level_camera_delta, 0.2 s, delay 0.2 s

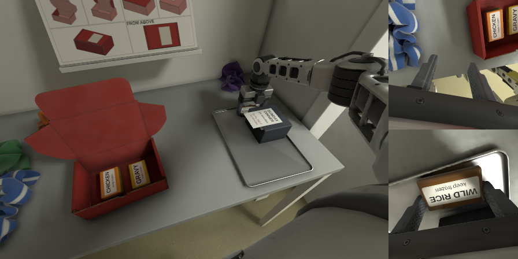R 237 500 544, 0 100 0, 98 0 18, 89. L -405 317 128, 14 97 21, 99 -12 -7, 50. Base. Head -24 49. Camera 1358, 0 75 66, 100 0 0

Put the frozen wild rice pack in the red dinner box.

R500479500500500500486 L500500500 B500500500 E500500
